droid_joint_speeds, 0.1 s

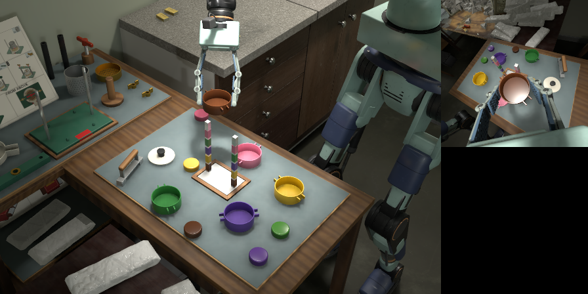R joints 4 61 -52 107 -89 -80 -149, 498 -195 197, 43 45 -78, 73 -69 0, 70. Torso joints 398. Base. Camera 1164 635 955, -48 -59 -65, -78 63 0

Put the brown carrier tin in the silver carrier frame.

[-0.23, -0.11, 0.03, -0.34, -0.38, -0.16, 0.08, 0.52, 0.001, 0.000, 0.000, 0.00]
